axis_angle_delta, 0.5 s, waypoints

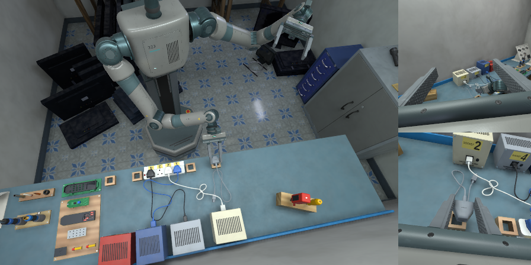R 650 47 113, 76 -23 -61, -29 -96 0, 45. L 437 488 549, 63 -77 -7, -76 -64 11, 128. Base. Camera 860 -199 1150, -36 21 -91, 45 89 3

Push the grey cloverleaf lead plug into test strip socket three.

right position: -5.5 -18.5 0.7; rotation: -0.46 -0.19 -0.87 0.3; gripper: 3.5
left position: 0.0 -0.1 0.0; rotation: 0.83 -0.56 -0.01 0.1
base: 0.0 0.0 0.0
